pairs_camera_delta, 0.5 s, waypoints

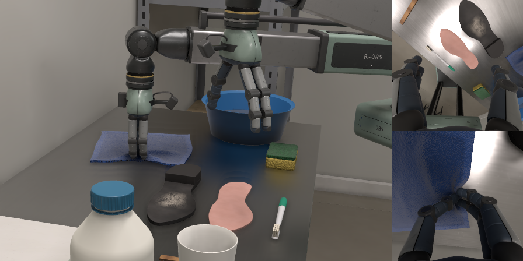R -128 46 1312, -4 95 30, 0 30 -95, 0, tips 0 -7 146, 12 7 147, -12 6 147. L 69 -33 1032, -4 95 30, -52 -28 81, 126, tips 0 75 145, 12 -74 147, -12 -74 147. Camera 462, 4 -95 -30

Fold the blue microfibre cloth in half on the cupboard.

R: position x=+0 y=-71 z=+46 rotation rx=-4.6 ry=-1.6 rz=-0.6 thumb thumb_x=+0 thumb_y=+24 thumb_z=-14 index index_x=+0 index_y=-19 index_z=-10 middle middle_x=+0 middle_y=-20 middle_z=-10 | L: position x=+0 y=+0 z=+0
